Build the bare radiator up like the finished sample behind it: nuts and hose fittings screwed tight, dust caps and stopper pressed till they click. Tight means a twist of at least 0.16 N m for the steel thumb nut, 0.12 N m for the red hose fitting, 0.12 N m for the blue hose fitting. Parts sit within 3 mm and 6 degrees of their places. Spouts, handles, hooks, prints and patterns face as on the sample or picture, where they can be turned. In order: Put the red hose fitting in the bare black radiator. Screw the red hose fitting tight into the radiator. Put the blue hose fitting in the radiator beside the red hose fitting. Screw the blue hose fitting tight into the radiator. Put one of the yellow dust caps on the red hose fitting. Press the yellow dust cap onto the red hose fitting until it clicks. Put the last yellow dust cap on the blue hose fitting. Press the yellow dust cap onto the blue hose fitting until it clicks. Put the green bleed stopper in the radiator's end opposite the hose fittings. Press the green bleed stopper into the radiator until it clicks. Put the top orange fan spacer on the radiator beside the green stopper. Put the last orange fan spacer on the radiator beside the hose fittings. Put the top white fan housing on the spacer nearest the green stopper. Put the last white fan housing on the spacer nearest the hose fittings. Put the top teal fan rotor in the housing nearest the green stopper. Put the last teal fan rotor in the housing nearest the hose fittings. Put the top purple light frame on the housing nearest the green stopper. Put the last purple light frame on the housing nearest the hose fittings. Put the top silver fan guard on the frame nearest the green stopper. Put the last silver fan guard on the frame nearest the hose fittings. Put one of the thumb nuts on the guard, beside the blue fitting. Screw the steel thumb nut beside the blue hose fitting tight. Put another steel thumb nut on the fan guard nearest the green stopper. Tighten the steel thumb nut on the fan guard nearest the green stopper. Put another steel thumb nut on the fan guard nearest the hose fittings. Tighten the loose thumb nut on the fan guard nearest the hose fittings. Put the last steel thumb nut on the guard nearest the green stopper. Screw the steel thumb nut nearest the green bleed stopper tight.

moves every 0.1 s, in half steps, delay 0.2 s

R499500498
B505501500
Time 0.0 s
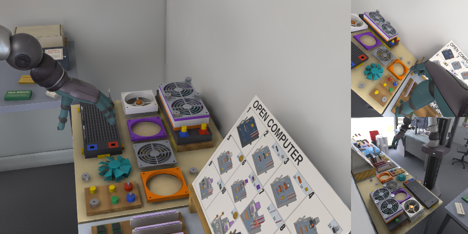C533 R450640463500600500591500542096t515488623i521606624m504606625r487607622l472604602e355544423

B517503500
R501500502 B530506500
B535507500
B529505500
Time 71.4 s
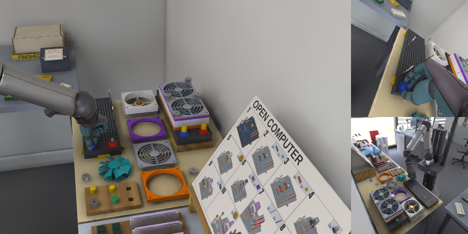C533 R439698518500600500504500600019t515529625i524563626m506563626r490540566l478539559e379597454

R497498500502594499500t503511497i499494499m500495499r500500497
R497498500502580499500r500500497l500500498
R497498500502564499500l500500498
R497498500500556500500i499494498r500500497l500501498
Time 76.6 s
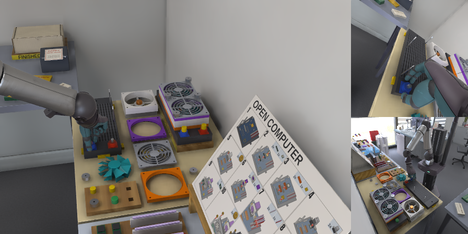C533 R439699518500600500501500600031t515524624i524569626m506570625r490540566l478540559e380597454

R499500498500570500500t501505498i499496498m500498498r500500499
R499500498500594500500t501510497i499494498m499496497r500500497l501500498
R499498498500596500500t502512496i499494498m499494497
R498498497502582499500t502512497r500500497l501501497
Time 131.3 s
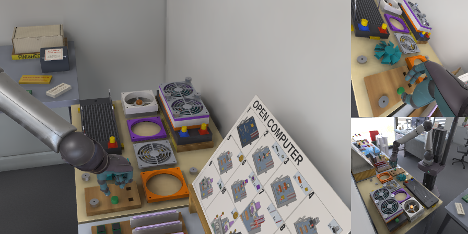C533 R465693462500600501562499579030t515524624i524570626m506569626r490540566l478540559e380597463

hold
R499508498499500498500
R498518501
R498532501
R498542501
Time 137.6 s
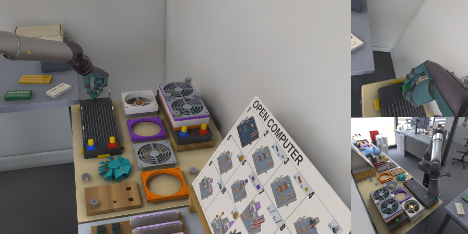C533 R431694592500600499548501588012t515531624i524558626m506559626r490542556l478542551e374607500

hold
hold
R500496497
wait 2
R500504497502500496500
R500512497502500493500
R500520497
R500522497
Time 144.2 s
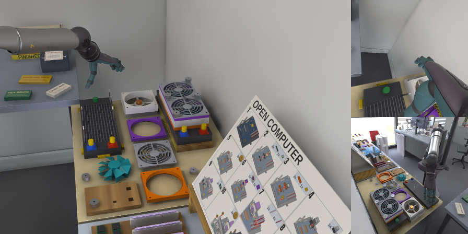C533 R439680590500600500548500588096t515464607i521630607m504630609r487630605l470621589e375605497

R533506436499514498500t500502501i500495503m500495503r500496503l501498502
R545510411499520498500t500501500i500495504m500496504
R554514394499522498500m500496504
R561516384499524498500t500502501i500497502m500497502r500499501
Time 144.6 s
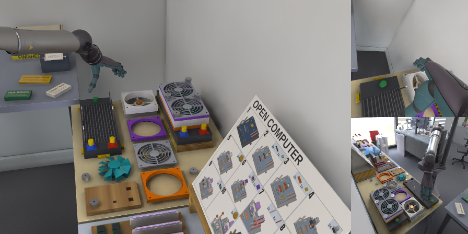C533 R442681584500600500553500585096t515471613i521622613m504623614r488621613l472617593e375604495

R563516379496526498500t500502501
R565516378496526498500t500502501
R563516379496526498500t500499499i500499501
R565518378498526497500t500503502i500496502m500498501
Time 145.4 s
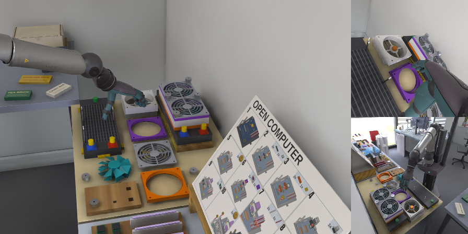C533 R463686546502600497575500566096t515475616i521617617m504618618r488619614l472616593e375600483

R565518378499526498500t500499500
R565516378499526498500e521504494
R565518378498526497500
R563518379498526497500
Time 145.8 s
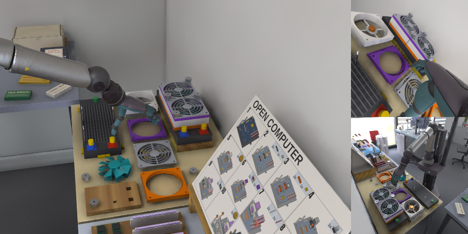C533 R474689526503600496584500555096t515476616i521618617m504619618r488619614l472616593e377599480

R562518378498526497500
R563516377498526497500
R565516378498526497500
R563516382498524497500
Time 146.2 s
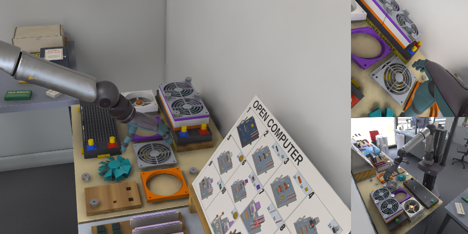C533 R485693506503600494591499542096t515476616i521618617m504619618r488619614l472616593e382600479

R558516389498522497500
R548512406499520496500
R534510430500516497500
R521504456
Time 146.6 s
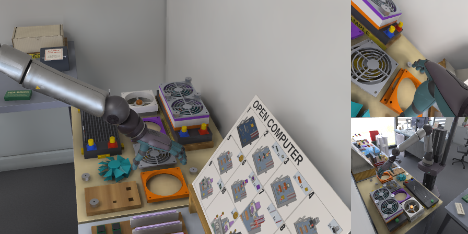C533 R495695488504600493596498529096t515476616i521618617m504619618r488619614l472616593e389602477

R510502477499504498500
R504500489
hold
hold
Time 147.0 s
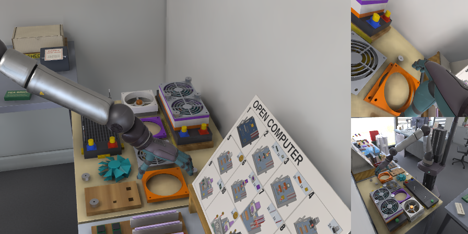C533 R499696480504600492597497524096t515476616i521618617m504619618r488619614l472616593e393604475

hold
hold
hold
R497500500
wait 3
R498506501
R498516501
R498532501
R499542498
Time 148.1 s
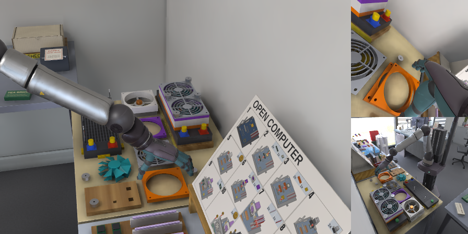C533 R499697480505600492597497524096t515476616i521618617m504619618r488619614l472616593e393604476

R499542498
R499534498
R499520498
hold
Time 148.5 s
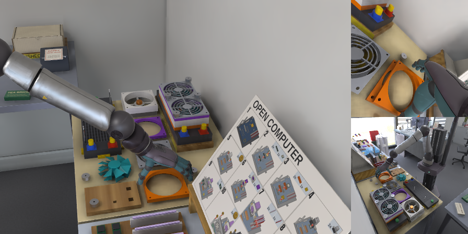C533 R499703481505600492597497524096t515476616i521618617m504619618r488619614l472616593e396605475

hold
hold
hold
Rt500505503i500495503m500494503r500495503l500495504
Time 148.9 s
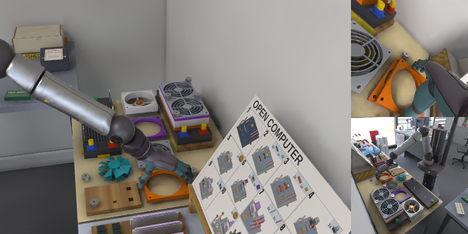C533 R499705481505600492597497524096t515476616i521618617m504619618r488619614l472616593e397606475

hold
Ri500495503m500495503r500495503l500495504
Rt500501500i500500501m500496503r500496503l500495503
Rt500499499m500501500r500495503l500496503
Rt500503501i500497501m500500499
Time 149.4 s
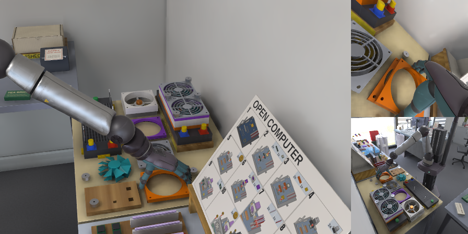C533 R499705481505600492597497524096t515479618i521614619m504614621r488614617l472610598e397606475

R499494498t500505502r500499500
R499482498i500495502m500497501r500499500l500498502
R495464504t500506502
R488448514t499504501i500494502
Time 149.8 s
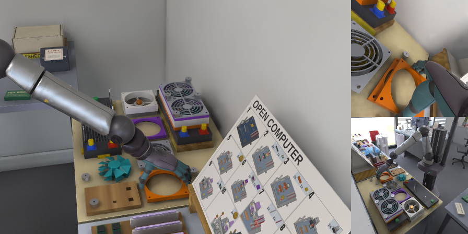C533 R499705481505600492597497524096t515480619i521613620m504614621r488612619l472607600e397606475

R471442538
R454446564r500497501
R436456591
R426462604
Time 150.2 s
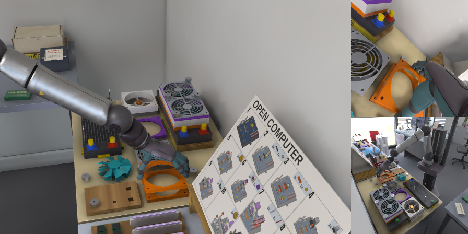C533 R497698484505600492597497524096t516481619i521613620m504613622r488612619l472604602e392604476

R423466609e421490544
R421468610e422492543
R422468612
R422468612
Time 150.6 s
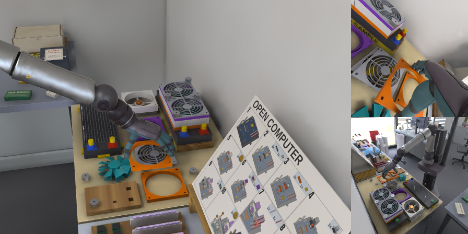C533 R485691501505600492597497524096t516481619i521613620m504613622r487612619l472604602e380601483

R422468612
R421468610
R421468610t498503501
R421468610
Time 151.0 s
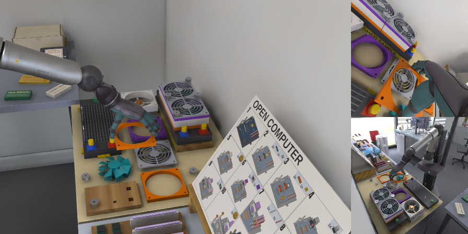C533 R474687517505600492597497524096t516481619i521613620m504613622r487612619l472604602e368600488

R421468610
R421470610
R421470610
R421468610e454520536
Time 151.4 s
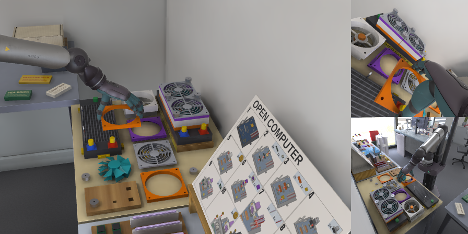C533 R461682535505600492597497524096t515481619i521613620m504613622r487612619l472604602e358601492

R421470610
R421474610
R425490605501502502500
R433512593
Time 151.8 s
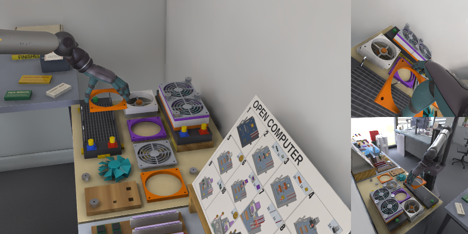C533 R447677556505600492597497523096t515481619i521613620m504613622r487612619l472604602e351604497

R449530571
R468538543
R484532518
R494520505
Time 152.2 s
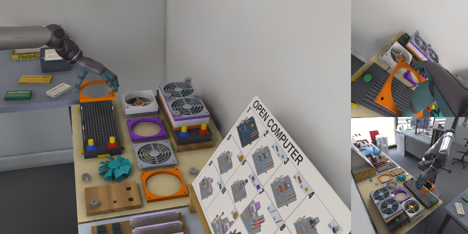C533 R437679571504600492597498523096t515481619i521613620m504613622r488612619l472604602e346608504

hold
hold
hold
Ri500494503m500499500r500497501
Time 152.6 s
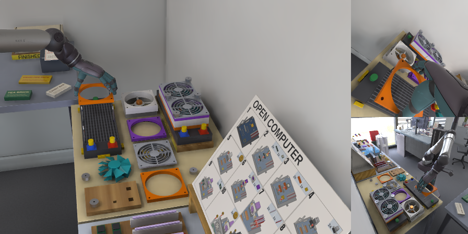C533 R435682572504600492597498523096t515481619i521613620m504613622r487612619l472604602e345610507

hold
hold
hold
R499496496
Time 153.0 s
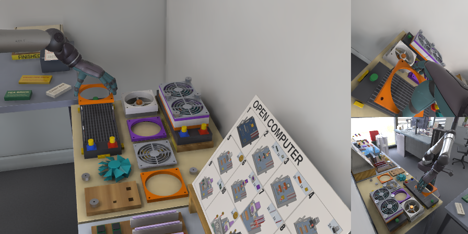C533 R435682572504600492597498523096t515480619i521613620m504613622r487612619l472604602e345610507

hold
hold
R500498497
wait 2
R500506497500498497500
R499514496499496496500
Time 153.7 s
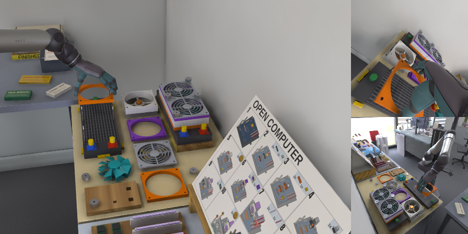C533 R436682572504600492597498523096t515480619i521613621m504613622r487612619l472604602e345610507

R499520496
R499522498
R499522498
R500526497
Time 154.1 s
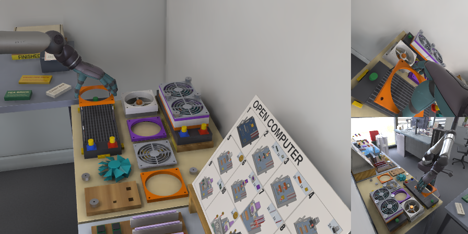C533 R436684572506599492597496524096t515480619i521613621m504613622r487612619l472604602e345610507

R500538497
R500550497
R499558498
R499558496
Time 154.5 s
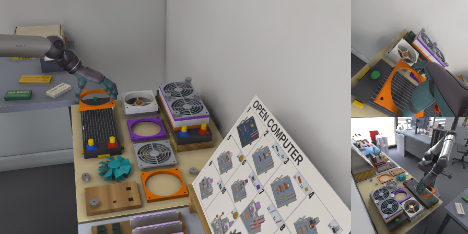C533 R436688572506599492597496524096t515480619i521613621m504613622r487612619l472604602e345611509

R498548497
R499536496t500503501
R499520498
hold
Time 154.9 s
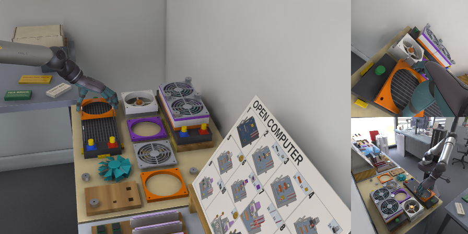C533 R436698572506599491597496524096t515480619i521613621m504613622r487612619l472604602e345614512

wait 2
Rt500502500i500497501r500499501l500501500
Rt499500500i500499500m500500501r500500501
Rt500498499i500502499m500502499r500502498l500501499
Rt501496498i500504498m500505497r500504497l500504498
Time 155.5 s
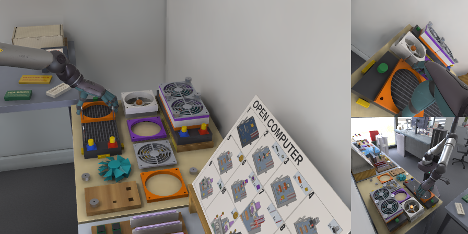C533 R436701572506599492597496524096t515480619i521613621m504613622r487611619l472604602e345615513

Rt500496497i500504497m500505496r500504497
R500498497t497497498i500504497r500505497l500504497
Rt499499499i500502498l500509493
Rl500508494
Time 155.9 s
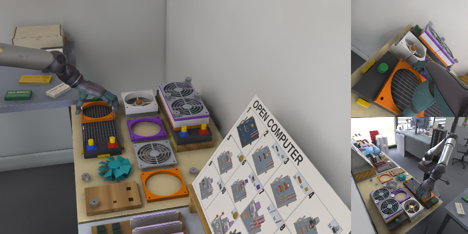C533 R436701572506599492597496524096t516476617i521616618m504617619r487615617l472607600e345615513

R499490498
R499478498
R499454498
R500424497
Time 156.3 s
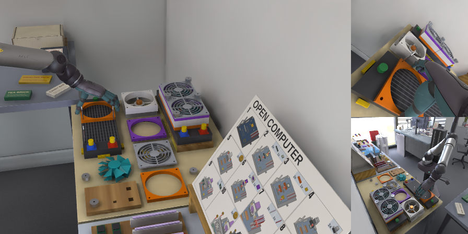C533 R436701572506599492597496524096t515475616i521618616m504618618r487618615l472615594e345615513

R507404487
R518396468
R538414442
R557448414
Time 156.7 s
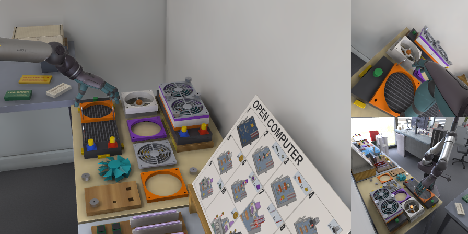C533 R436691572506599492597496524096t515475616i521618616m504618618r487618615l472616594e345612509

R571484396
R576510387
R578522386
R578526386
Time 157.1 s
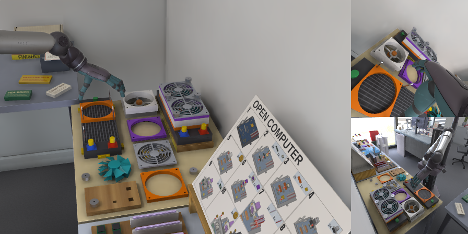C533 R444681560506599492597496524096t515475616i521618616m504618618r487618615l472616594e349606501

R578528386e544488478
R578528386
R577528384
R578526386
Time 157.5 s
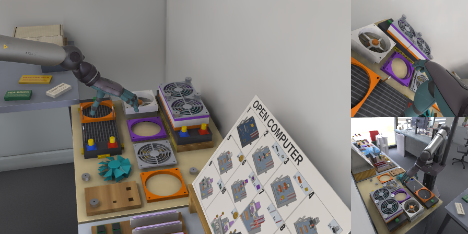C533 R457685542506599492597496524096t515475616i521618616m504618618r487618615l472616594e356602495

R577526384
R578526386
R577528384
R578528386501500502500
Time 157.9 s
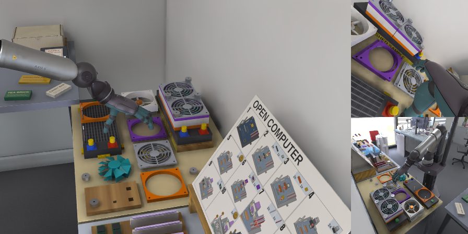C533 R470690524506599492597496524096t515475616i521618616m504618618r487618615l472616594e366601491

R577528384
R578526383
R576526387
R571524393
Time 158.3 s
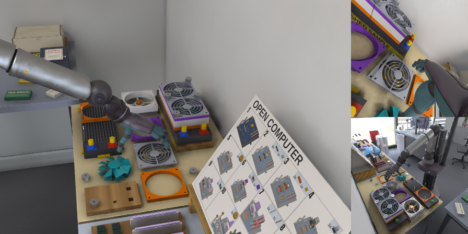C533 R483694506505600492597497525096t515475616i521618616m504618618r487618615l472616594e378601485

R559522410
R545514431
R528508455
hold
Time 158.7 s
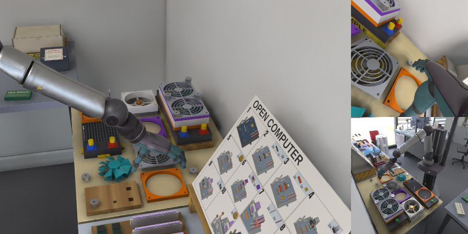C533 R495699488505600492597497525096t515475616i521618616m504618618r487618615l472616594e391603478

hold
R500500497
hold
hold
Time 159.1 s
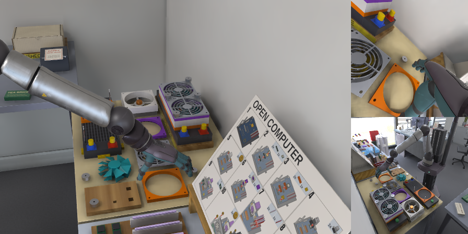C533 R499700483505600492597497525096t515475616i521618616m504618618r487618615l472616594e394604475

hold
hold
R497500500
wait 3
R500506500500502500500
R500516500
R498530501
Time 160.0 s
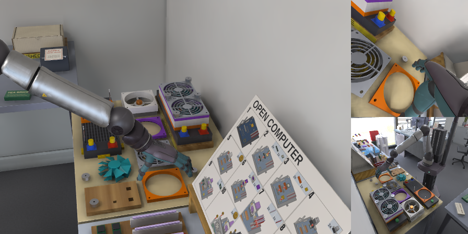C533 R499700483505600492597497524096t515475616i521618616m504618618r487618615l472616594e394604475

R497540500
R497540500
R499534498
R499522498
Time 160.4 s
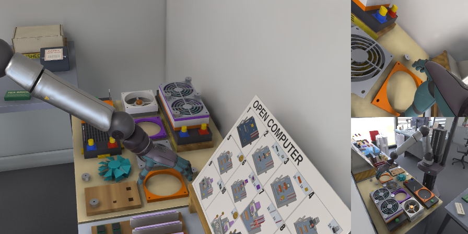C533 R499705483505600492597497524096t515475616i521618616m504618618r487618615l472616594e396605475

hold
hold
hold
Rt500502501i500495503m500495503r500495503l500495504
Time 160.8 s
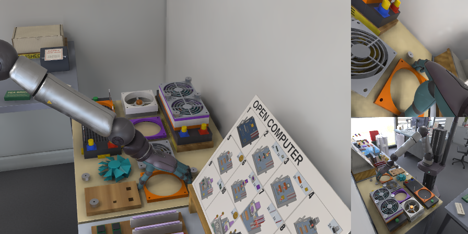C533 R499709483505600492597497524096t515475616i521618616m504618618r487618615l472616594e398606475

Rt500505503
Ri500495503m500496503r500495503l500495504
Ri500496503m500496503r500496503l500495503
Rm500496503r500496503
Rt500501500i500500499m500500499l500497502
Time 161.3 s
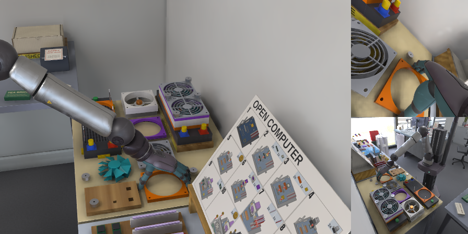C533 R499709483505600492597497524096t515477617i521613619m504614621r487613618l472610598e398606475

Rt500505502i500498500m500499499
Rm500500499r500498501
R499498498t500507503i500497502m500498501l500499501
R499488498i500496502m500497501r500497501l500498501
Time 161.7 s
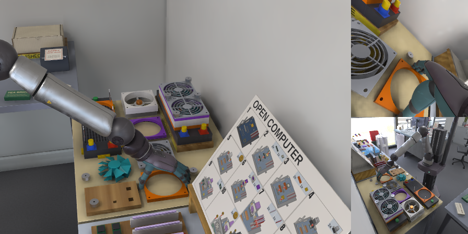C533 R499709483505600492597497524096t515479618i521613620m504613621r487611620l472607600e398606475

R500472500i500495502r500496501
R497446502t499505501m500497501l500499501
R491426507
R466422532t498505501
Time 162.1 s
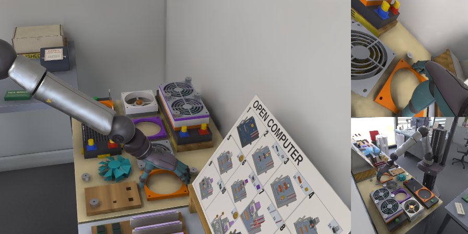C533 R499706484505600492597497524096t516480619i521613620m504612622r487611620l472604602e398606475

R440428560e421474532
R419442584
R407452596
R402462599
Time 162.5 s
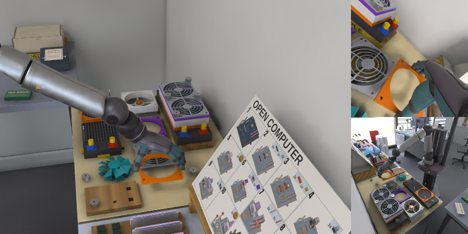C533 R493695490505600492597497524096t516481619i521613620m504612622r487611620l472605602e389602477

R402466599
R404468601t497504501i500495502r501497501
R402468602
R401468603501502502500
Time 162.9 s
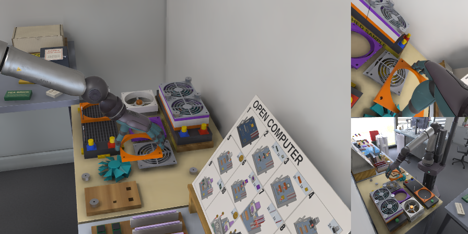C533 R478688506505600492597497524096t516481619i521613620m504612622r487611620l472605602e373599482

R401466603
R402468602
R404470601500500500500
R407476596
